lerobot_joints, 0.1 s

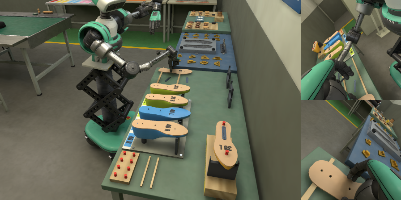R joints 58 9 -56 78 68 -71 -40, 488 109 27, 1 2 -100, 1 100 2, 42, tips 15 19 124, 23 75 125, 7 77 125, -10 41 61, -21 40 55. L joints 93 70 -57 125 124 -80 -28, 342 142 303, 1 -1 -100, -3 100 -1, 58, tips 15 -10 124, 24 -83 125, 6 -83 126, -10 -40 66, -21 -39 59. Torso joints 234. Base. Camera 698 -1441 802, -20 80 -56, 97 22 -3
{"right_j1.pos": 57.5, "right_j2.pos": 8.9, "right_j3.pos": -56.0, "right_j4.pos": 77.6, "right_j5.pos": 68.2, "right_j6.pos": -71.0, "right_j7.pos": -39.7, "right_grip.pos": 44, "right_thumb_x.pos": 14.7, "right_thumb_y.pos": 18.5, "right_thumb_z.pos": 123.9, "right_index_x.pos": 23.2, "right_index_y.pos": 74.8, "right_index_z.pos": 125.0, "right_middle_x.pos": 6.7, "right_middle_y.pos": 77.0, "right_middle_z.pos": 125.2, "right_ring_x.pos": -9.6, "right_ring_y.pos": 41.2, "right_ring_z.pos": 61.1, "right_little_x.pos": -21.4, "right_little_y.pos": 39.9, "right_little_z.pos": 55.2, "left_j1.pos": 92.7, "left_j2.pos": 70.0, "left_j3.pos": -56.7, "left_j4.pos": 125.4, "left_j5.pos": 123.6, "left_j6.pos": -80.4, "left_j7.pos": -28.0, "left_grip.pos": 60, "left_thumb_x.pos": 15.3, "left_thumb_y.pos": -10.2, "left_thumb_z.pos": 124.3, "left_index_x.pos": 23.6, "left_index_y.pos": -83.4, "left_index_z.pos": 125.4, "left_middle_x.pos": 6.1, "left_middle_y.pos": -83.0, "left_middle_z.pos": 125.5, "left_ring_x.pos": -9.7, "left_ring_y.pos": -40.5, "left_ring_z.pos": 66.3, "left_little_x.pos": -21.5, "left_little_y.pos": -39.4, "left_little_z.pos": 59.4, "t1.pos": 233.5, "forward.pos": 0.0, "left.pos": 0.0, "turn_left.pos": 0.0}

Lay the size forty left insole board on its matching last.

{"right_j1.pos": 57.3, "right_j2.pos": 9.0, "right_j3.pos": -55.9, "right_j4.pos": 77.6, "right_j5.pos": 68.4, "right_j6.pos": -71.0, "right_j7.pos": -39.9, "right_grip.pos": 29, "right_thumb_x.pos": 16.8, "right_thumb_y.pos": 36.6, "right_thumb_z.pos": 120.4, "right_index_x.pos": 22.7, "right_index_y.pos": 66.3, "right_index_z.pos": 123.5, "right_middle_x.pos": 5.7, "right_middle_y.pos": 66.5, "right_middle_z.pos": 122.7, "right_ring_x.pos": -9.7, "right_ring_y.pos": 41.7, "right_ring_z.pos": 60.6, "right_little_x.pos": -21.3, "right_little_y.pos": 39.9, "right_little_z.pos": 54.6, "left_j1.pos": 92.8, "left_j2.pos": 69.9, "left_j3.pos": -56.7, "left_j4.pos": 125.3, "left_j5.pos": 123.7, "left_j6.pos": -80.5, "left_j7.pos": -27.9, "left_grip.pos": 60, "left_thumb_x.pos": 15.3, "left_thumb_y.pos": -9.9, "left_thumb_z.pos": 124.3, "left_index_x.pos": 23.6, "left_index_y.pos": -83.2, "left_index_z.pos": 125.4, "left_middle_x.pos": 6.0, "left_middle_y.pos": -82.8, "left_middle_z.pos": 125.5, "left_ring_x.pos": -9.7, "left_ring_y.pos": -40.5, "left_ring_z.pos": 66.4, "left_little_x.pos": -21.3, "left_little_y.pos": -38.7, "left_little_z.pos": 58.9, "t1.pos": 233.1, "forward.pos": 0.1, "left.pos": 0.0, "turn_left.pos": 0.0}
